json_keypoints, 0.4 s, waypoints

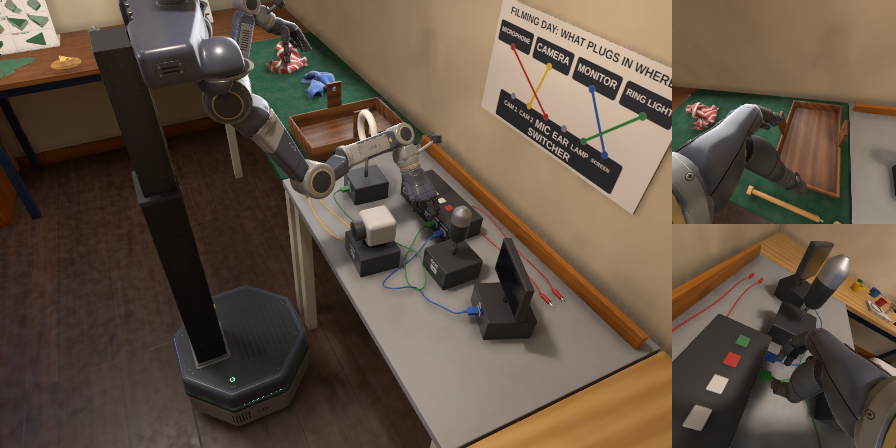R 589 -308 97, 21 -2 -98, -8 -100 0, 30, tips 15 24 124, 24 69 125, 6 69 125, -10 40 66, -21 39 60. L 442 331 361, 24 -35 -91, -82 -57 0, 96, tips 15 12 123, 21 -106 124, 4 -106 125, -13 -107 122, -28 -104 102. Base. Camera -92 -1187 1011, 30 68 -67, 91 -41 -1
{"right": {"points": [564.6, -306.1, 213.9, 591.3, -283.6, 96.5, 587.4, -333.0, 96.6], "thumb": [15.2, 24.2, 124.5], "index": [23.9, 68.7, 125.3], "middle": [6.5, 69.0, 125.2], "ring": [-9.8, 39.9, 65.7], "little": [-21.3, 39.2, 59.6]}, "left": {"points": [412.3, 372.3, 469.6, 393.9, 297.7, 360.6, 489.1, 364.0, 361.0], "thumb": [15.0, 12.0, 123.1], "index": [21.1, -105.7, 124.2], "middle": [4.0, -106.2, 125.3], "ring": [-12.5, -106.9, 121.5], "little": [-28.1, -104.4, 102.2]}, "base": [0.0, 0.0, 0.000]}

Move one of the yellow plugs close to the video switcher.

{"right": {"points": [564.3, -307.1, 215.1, 591.1, -284.5, 97.7, 587.1, -334.2, 97.8], "thumb": [15.3, 23.9, 124.2], "index": [24.0, 69.1, 125.1], "middle": [6.5, 69.2, 125.2], "ring": [-9.9, 40.3, 65.5], "little": [-20.8, 39.4, 59.6]}, "left": {"points": [412.0, 372.0, 469.6, 393.8, 297.5, 360.6, 489.0, 363.8, 361.1]}}
